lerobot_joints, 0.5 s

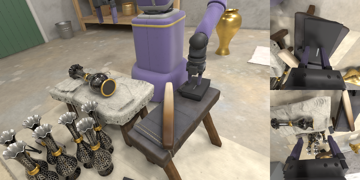R joints 102 10 -84 85 -99 93 -106, 432 30 589, 0 0 -100, 0 100 0, 68. L joints 15 49 -29 75 49 -52 9, 281 336 301, 0 0 -100, 0 100 0, 30. Torso joints 20. Camera 880 514 699, -61 -55 -57, -59 80 -13
{"right_j1.pos": 102.2, "right_j2.pos": 10.4, "right_j3.pos": -84.4, "right_j4.pos": 85.2, "right_j5.pos": -99.4, "right_j6.pos": 92.9, "right_j7.pos": -105.9, "right_grip.pos": 100, "left_j1.pos": 15.2, "left_j2.pos": 49.4, "left_j3.pos": -29.0, "left_j4.pos": 75.4, "left_j5.pos": 49.2, "left_j6.pos": -52.3, "left_j7.pos": 8.9, "left_grip.pos": 44, "t1.pos": 20.5}

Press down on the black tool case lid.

{"right_j1.pos": 102.2, "right_j2.pos": 10.5, "right_j3.pos": -84.4, "right_j4.pos": 85.4, "right_j5.pos": -99.3, "right_j6.pos": 92.9, "right_j7.pos": -105.9, "right_grip.pos": 100, "left_j1.pos": -0.8, "left_j2.pos": 69.4, "left_j3.pos": -19.1, "left_j4.pos": 103.2, "left_j5.pos": 55.7, "left_j6.pos": -56.5, "left_j7.pos": 23.5, "left_grip.pos": 99, "t1.pos": 20.6}
